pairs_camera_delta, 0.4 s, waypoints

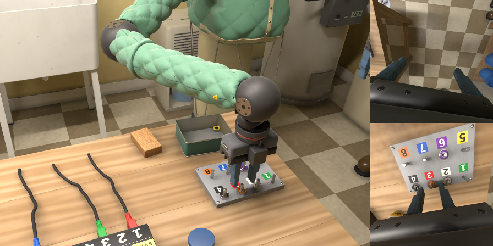R 130 122 855, -4 81 59, 92 -20 33, 34. L 494 -129 951, -4 81 59, 97 -12 23, 110. Camera 655, 4 -81 -59

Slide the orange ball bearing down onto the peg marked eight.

R: position x=-1 y=+25 z=+19 rotation rx=+0.0 ry=+0.0 rz=+0.1 | L: position x=+0 y=+0 z=+0 rotation rx=-0.1 ry=+0.0 rz=+0.0
